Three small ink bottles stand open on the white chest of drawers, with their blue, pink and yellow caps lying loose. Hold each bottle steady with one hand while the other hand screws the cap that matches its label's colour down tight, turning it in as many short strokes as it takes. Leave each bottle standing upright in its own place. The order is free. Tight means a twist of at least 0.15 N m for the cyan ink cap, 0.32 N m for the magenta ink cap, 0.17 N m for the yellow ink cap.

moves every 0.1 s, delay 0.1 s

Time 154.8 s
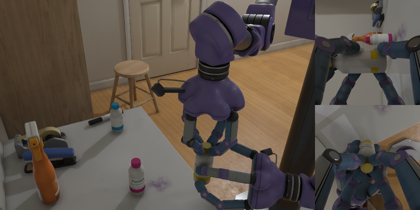C532 R530609378500600500580500560018t500481677i518499677m501518677r480501677 L531628377405503530523571567053t500539677i536503677m497466677r466496677

R500500500500549500500i476501484m499476485 Lt498482492
R500500500501549500500 Lt498482492
R500500500501549500500 Lt498483492
R500499500500549500500 Lt498483492
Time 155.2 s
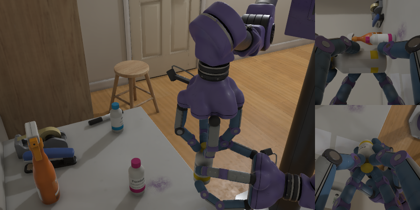C532 R530609378500600500600500492018t500481677i518499677m501518677r480501677 L531628377405503530523571567053t500539677i536503677m497466677r466496677

R500499501500549500500i476502485m498477486r524498485 Lt498482492
R500500501501549500500 Lt498483492
R499500500501549500500 Lt498483492
R499499500500549500500 Lt498483492
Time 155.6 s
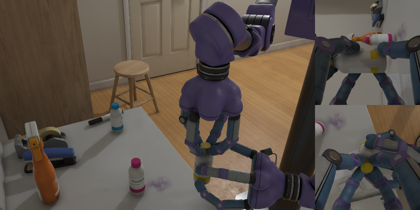C532 R530609378500600500569500428018t500481677i518500677m500518677r480500677 L531628377405503530523571566053t500539677i536503677m497466677r466496677

R500499500500549500500 Lt498483492
R500500500500549500500 Lt498483492
R500500500501549500500 Lt498483492
R500500501501548500500 Lt498483492
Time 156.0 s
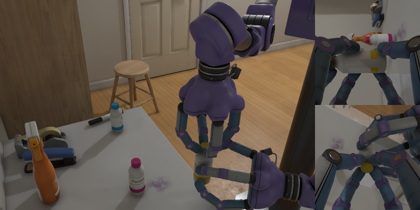C532 R530609378500600500503500400018t500481677i518500677m500518677r480500677 L531628377405503530523571566053t500539677i536503677m498466677r466496677

R499499501500540500500 Lt498483492
R499499501500530500500i477502485m498478486r523498486 Lt498483492
R500499500500524500500 Lt498483492
R500500500500523500500 Lt498483492
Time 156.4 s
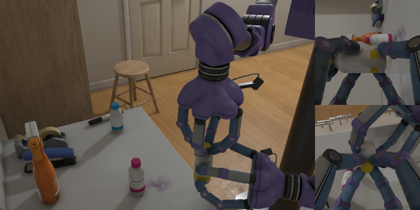C532 R530609378500600500451500413018t500481677i518500677m500518677r480500677 L531628377405503530523571566053t500539677i536504677m498466677r466496677

R500500501500523500500 Lt498483492
R499500501501523500500 Lt498483492
R500499500501524500500 Lt498483492
R500499500500524500500 Lt498483492
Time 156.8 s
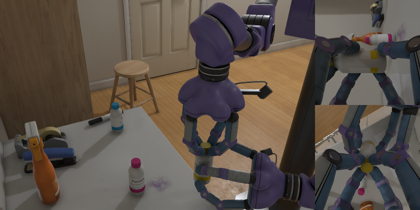C532 R530609378500600501424500435018t500481677i518498677m501518677r481501677 L531628377405503530523571566053t500538677i536504677m498466677r466496677

R500499500500524500500i476505485m496478487r523495486 Lt498483492
R500500501500523500500 Lt498483492
R500500500500518500500i476507485m494479487r522493487 Lt498483492
R500500500500512500500 Lt498483493
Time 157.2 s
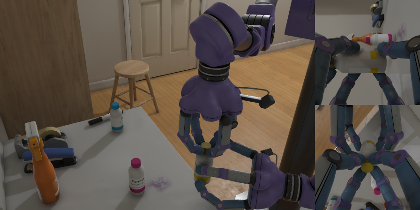C532 R530609378500600500407500464018t500481677i519497677m503518677r481503677 L531628377405503531523571566053t500538676i536504677m498466677r466495677

R500499500500509500500i476508485m493479487r522491487 Lt498483493
R500500500500498500500 L500500500500500500500t498483493
Lt498483492
Ri475508484m492479487r522491486 Lt498483492
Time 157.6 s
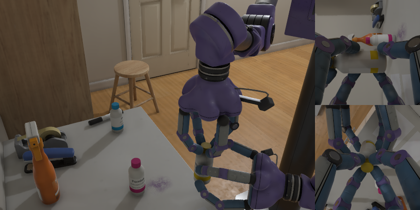C532 R530609378500600500405500469018t500481677i519498678m503518677r481502677 L531628377405503531524571566053t500538677i536503677m498466677r466496677

Lt498483492
Lt498483492
Rt501516490r522490486 Lt498483492
R500500500500504500500t501516490m492480487 Lt498483492
R500500500500505500500 Lt498483492
R500500500500504500500 Lt498483492
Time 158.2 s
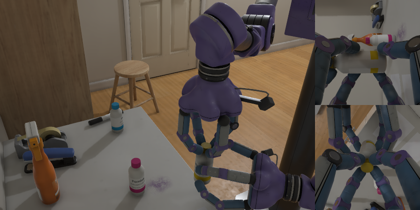C532 R530609378500600500405500468018t500481677i519499678m502518676r481501677 L531628377405503531524571566053t500538676i536503677m498465677r466495677

Lt498483492
Rt501516490i475508484m491479488r522490486 Lt498483492m518523487
Lt498483492
Lt498483492
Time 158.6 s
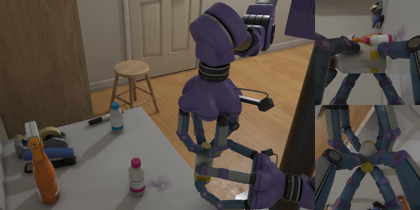C532 R530609378500600500404500471018t500481677i519499677m502518676r481501677 L531628377405503531524571566053t500538676i535503676m498465677r466495677

R500500500500503500500 Lt498483492
R500500500500505500500t501516490i475508484m491479487r523490486 Lt498483492
Rt501516490 Lt498484492
Rt501516490m490479487 Lt498484492
